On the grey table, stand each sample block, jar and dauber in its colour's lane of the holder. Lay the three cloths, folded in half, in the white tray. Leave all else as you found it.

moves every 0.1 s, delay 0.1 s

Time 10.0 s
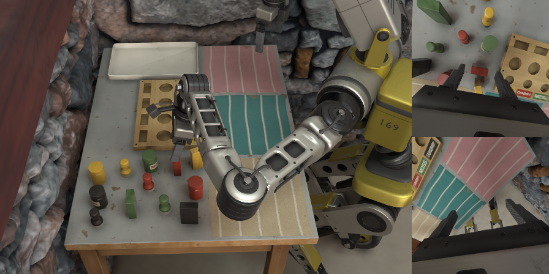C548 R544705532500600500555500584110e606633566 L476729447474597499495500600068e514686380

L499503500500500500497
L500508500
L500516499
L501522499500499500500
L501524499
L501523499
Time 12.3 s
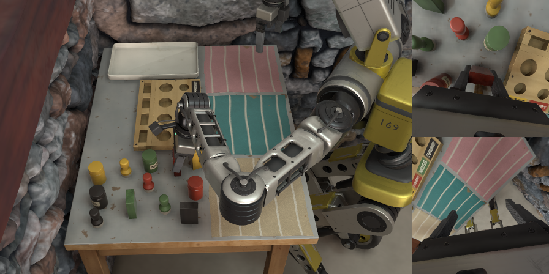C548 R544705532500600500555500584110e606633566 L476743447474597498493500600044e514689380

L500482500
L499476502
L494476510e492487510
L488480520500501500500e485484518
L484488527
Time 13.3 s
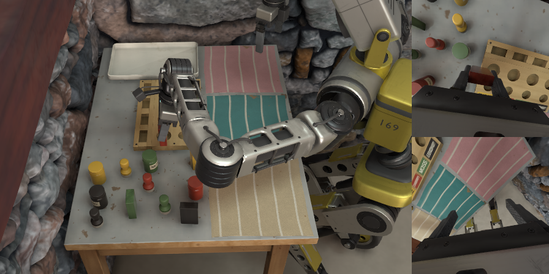C548 R544705532500600500555500584110e606633566 L464731467475597499495500600044e500679401

L481500533e488493533
L481500533e490493534
L481500533501501500500
L482501531
L485506526
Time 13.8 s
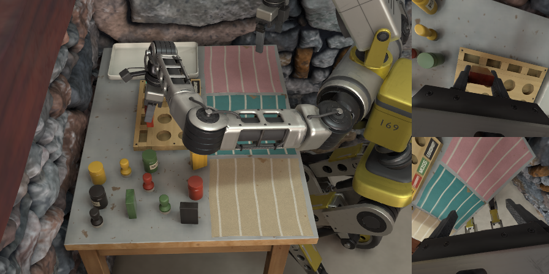C548 R544705532500600500555500584110e606633566 L454731485475597499497500600044e495677421

L489512519500501501500
L494512510
L498510503
hold
hold
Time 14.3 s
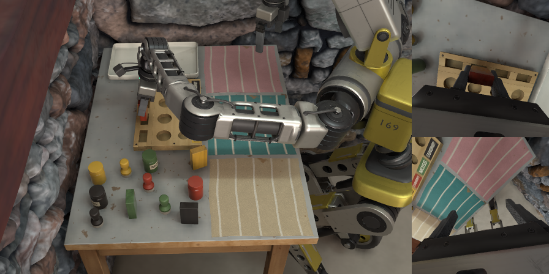C548 R544705532500600500555500584110e606633566 L450736492474597500498500600044e493679427

L500500500
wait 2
L500501500
L500502500
L500504500
L500505500
L500505500
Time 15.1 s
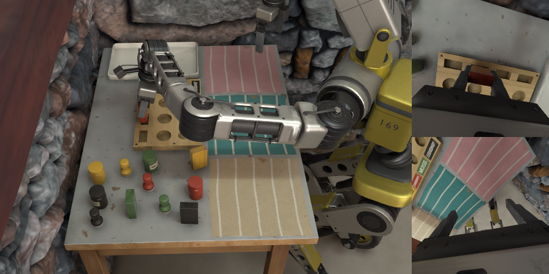C548 R544705532500600500555500584110e606633566 L450737492474597500498500600044e493680427

L500504500
L500505500
L500505500
L500505500
L500505500
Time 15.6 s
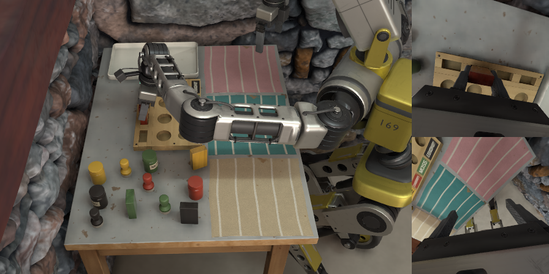C548 R544705532500600500555500584110e606633566 L450740492474597500498500600044e493681427

L500505500
L500505500
L500504500
L500505500
hold
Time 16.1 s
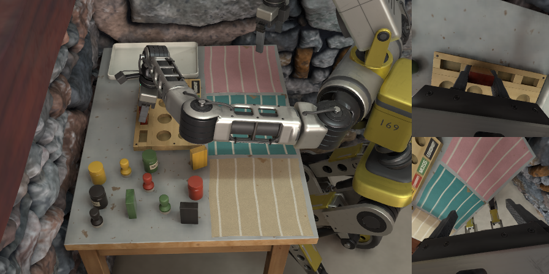C548 R544705532500600500555500584110e606633566 L450742492474596499498500600044e493682427

L500500500
hold
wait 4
L500501500500500500513
hold
hold
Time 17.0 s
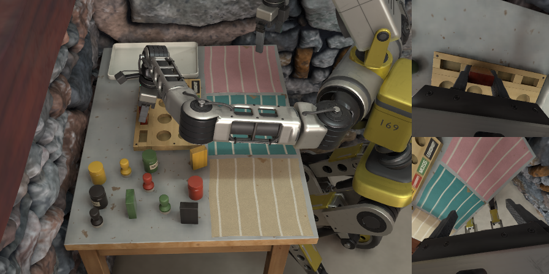C548 R544705532500600500555500584110e606633566 L450742492474597499498500600057e493682427

hold
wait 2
L500498500
L500493500
L500486500
L500477500
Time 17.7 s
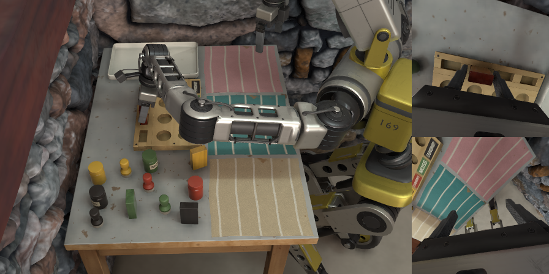C548 R544705532500600500555500584110e606633566 L450739492474597500498500600057e493681427

L502471498500501500500
L507472493500505500500
L512479488500510500500
L516489484500514500500
L519497481500516499500
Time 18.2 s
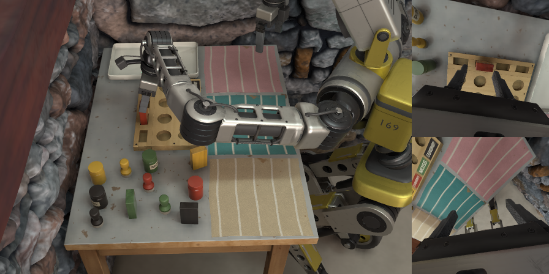C548 R544705532500600500555500584110e606633566 L455727488474596503512500599057e495677419

L519500481500516499500e507501471
L519500481500516500503e509499471
L520500481500516500500e509503473
L520500481499516500500e510506473
L520500481499516500500e511506474
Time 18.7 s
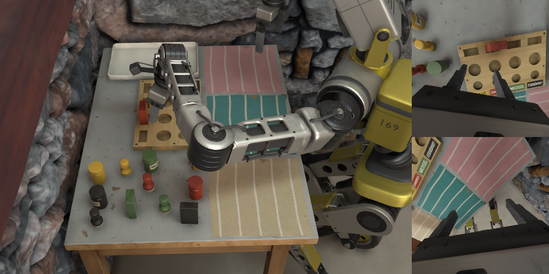C548 R544705532500600500555500584110e606633566 L465726477476596511542500591060e500679402

L520500481500516499500e512507474
L520499481500516499500e513507475
L520500480500516500500e515507475
L520500481500516500500
L519500481500516499503
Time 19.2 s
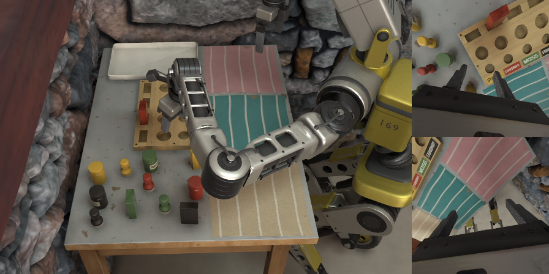C548 R544705532500600500555500584110e606633566 L477726466480596518568500573060e508683388

L519499481499516499500
L520499480499516500500
L521499480500516500500
L519501481500515500500
L517502483500514499500
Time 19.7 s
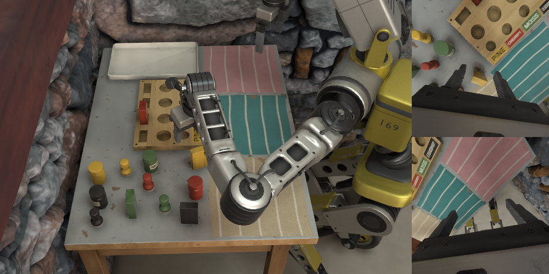C548 R544705532500600500555500584110e606633566 L488726455487596523587500549063e518688376

L514504487500511499500
L508507493500506500500
L503508497
L501505499
hold
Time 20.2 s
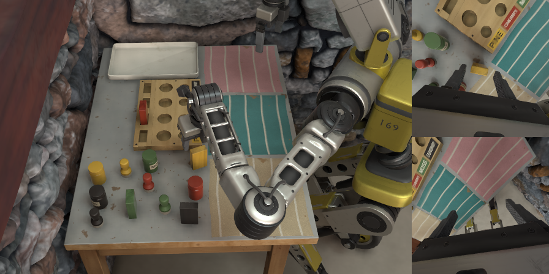C548 R544705532500600500555500584110e606633566 L492729452489596524592500540063e523691372

hold
L499504500
L499508500
L500515500
L500521500500501500497
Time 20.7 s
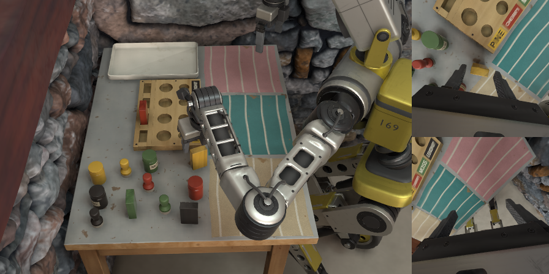C548 R544705532500600500555500584110e606633566 L491733452489596524592500540063e523691372

L500524500
L500523500
L500518500
L500511500
hold
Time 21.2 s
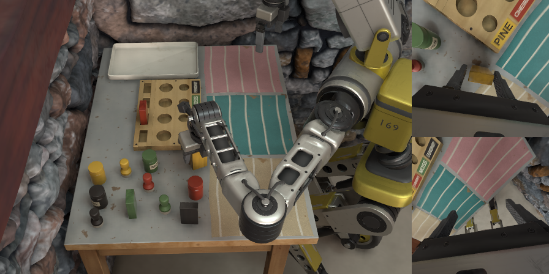C548 R544705532500600500555500584110e606633566 L491743452490596524592500539060e524692371

hold
L500500500500500500471
hold
hold
hold
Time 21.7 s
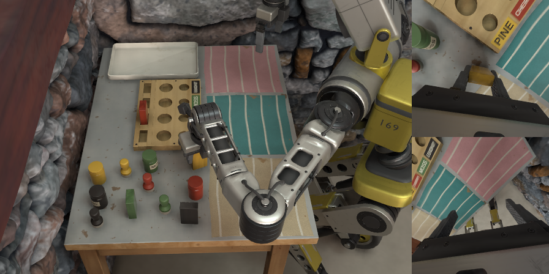C548 R544705532500600500555500584110e606633566 L491743452490596524592500539044e524692371

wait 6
L500496500
L500490500
L500480500
L498473501500499500500
L492476504500494500500
L486483508500488500500
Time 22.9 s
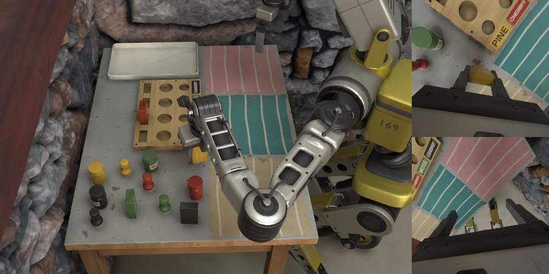C548 R544705532500600500555500584110e606633566 L491734452489596524591500541044e522691373

L482491511500485500500
L480498511500484500500
L480500511500484500500
L480500511500484500500e486491515
L480500511500484500500e486489516
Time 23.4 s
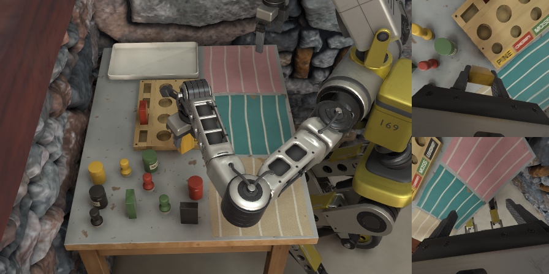C548 R544705532500600500555500584110e606633566 L481731458484597520576500565044e513687381

L480500511500484501500
L480500511500484501500
L481500511500484500500
L481499511500484500500
L481499511500484500500
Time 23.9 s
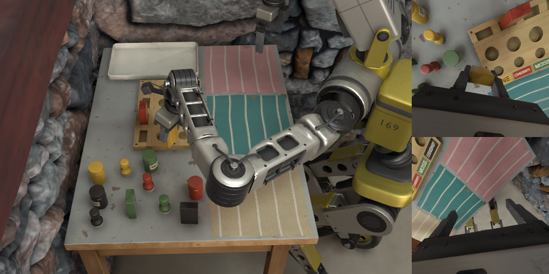C548 R544705532500600500555500584110e606633566 L470731464478597513552500585044e506683390

L480500511500484500500
L480500511500484501500
L481500510500484501500
L481500510500484500500
L481500511500484500500
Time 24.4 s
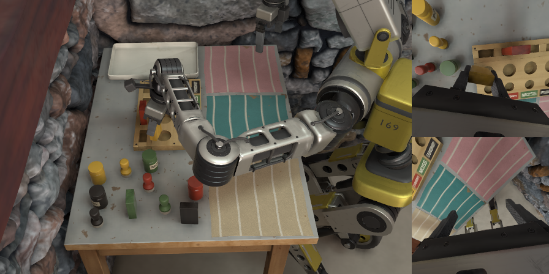C548 R544705532500600500555500584110e606633566 L459731470475597506523500597044e500681402

L481501511500485501500
L484506509500487501500
L488511506500490500500e495498515
L493512504501494500500
L498508502
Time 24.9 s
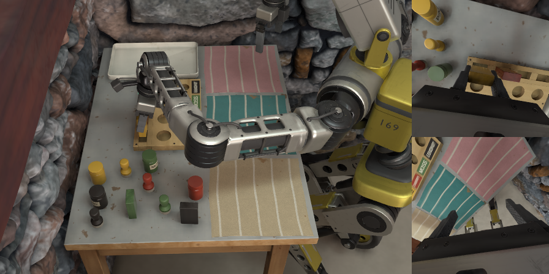C548 R544705532500600500555500584110e606633566 L450734475474597499499500600044e496680411

L500505500
L500503499
hold
hold
hold
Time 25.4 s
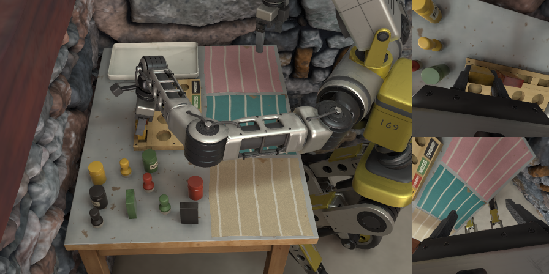C548 R544705532500600500555500584110e606633566 L450736475474597500498500600044e496681410

L501501500
L501503500
L501504500
L500504500
L500505500
L500505500
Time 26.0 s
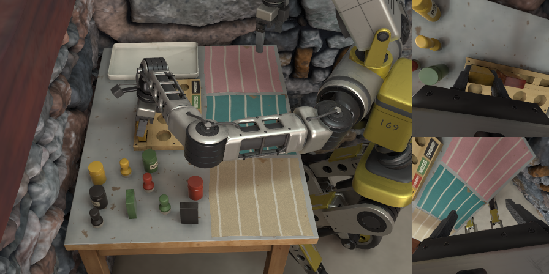C548 R544705532500600500555500584110e606633566 L450739475474597500498500600044e496682410

L500505500
L500505500
L500505500
L500505500
L500505500
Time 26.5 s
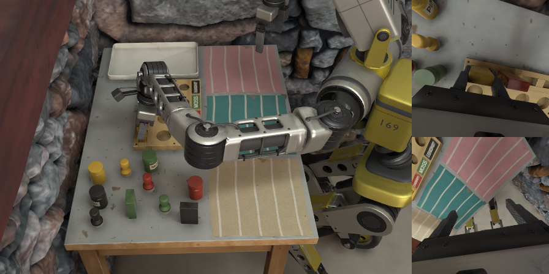C548 R544705532500600500555500584110e606633566 L450741475474597500498500600044e496683410

L500505500
L500504500
L500500500
hold
hold
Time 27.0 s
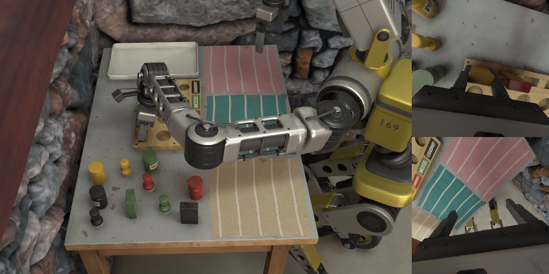C548 R544705532500600500555500584110e606633566 L450742475474597500498500600044e496683410

hold
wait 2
L500500500500500500510
L500501500500500500509
hold
hold
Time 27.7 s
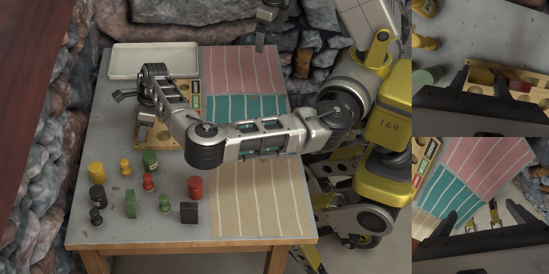C548 R544705532500600500555500584110e606633566 L450742475474597500498500600053e496683410

hold
L500497500
L500493500
L500484500
L500475500
L502471497500502500500
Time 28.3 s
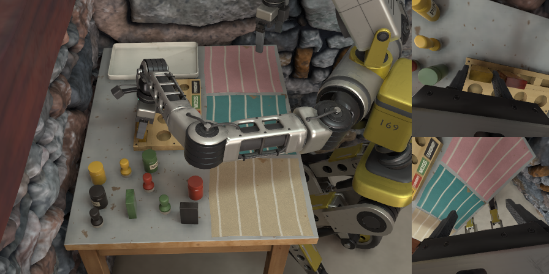C548 R544705532500600500555500584110e606633566 L450735475474597500498499600053e497681410

L505472491500506500500
L508479485500511500500
L510491479500515501503
L512499476501517501500
L513500476501517501500
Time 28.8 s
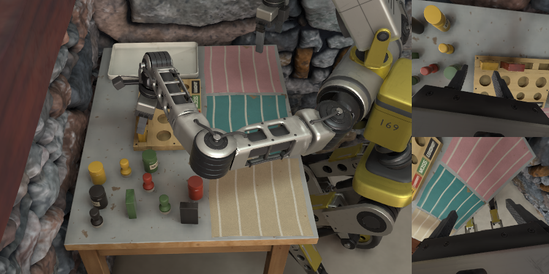C548 R544705532500600500555500584110e606633566 L455727466474596507520499598056e502681398

L513500476500517500500
L512500476500517500500
L512500476501517500500
L513500476501517501500
L513501475500517501500
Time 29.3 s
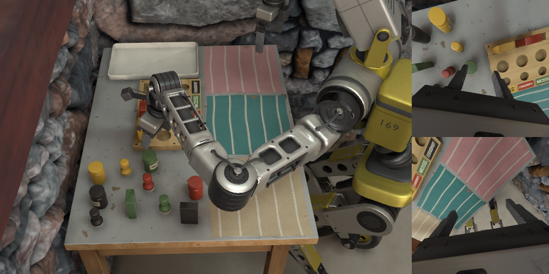C548 R544705532500600500555500584110e606633566 L462727452476596516551498586056e512686382

L513500475500517500503
L513500476501517500500
L513500476501517500500
L513500476500517500500
L513500476500517501500
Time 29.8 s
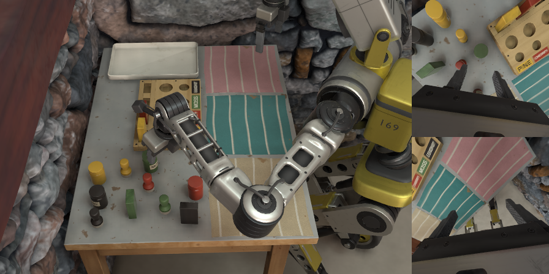C548 R544705532500600500555500584110e606633566 L469726439482595524576498565059e524691371

L514500475501517501500
L514500475501517500503e521511489
L513500475500517500500e520513490
L513501475500517501500
L514501475501517501500
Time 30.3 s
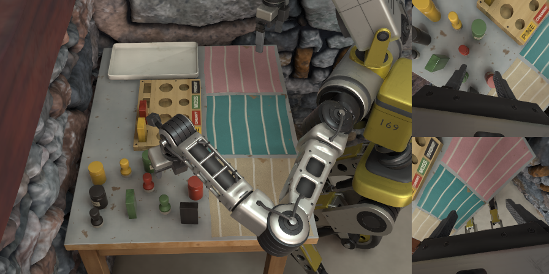C548 R544705532500600500555500584110e605633566 L477726425489595531593499537062e536697365

L514500475500517500500
L513500475500517500500
L513500475500517501500
L513500477501516501500
L511501481501513500500
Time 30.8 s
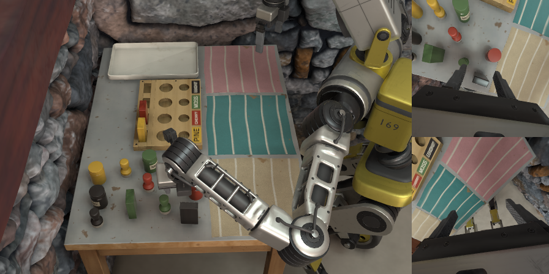C548 R544705532500600500555500584110e605633566 L484726411498594534600500506062e545701362

L507503487500509500500
L503505493499505500500
L502505497
L501504499500501500500
L500502499
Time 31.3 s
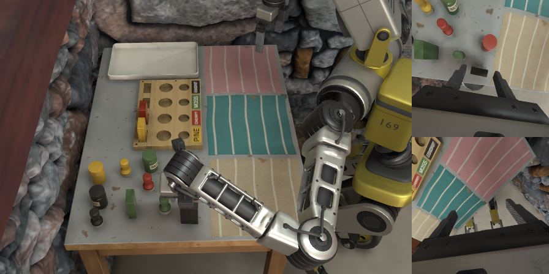C548 R544705532500600500555500584110e605633566 L486729407501594534600500496062e548702361

hold
hold
hold
L500503501
L500508501e501503500
L500516500e503505500
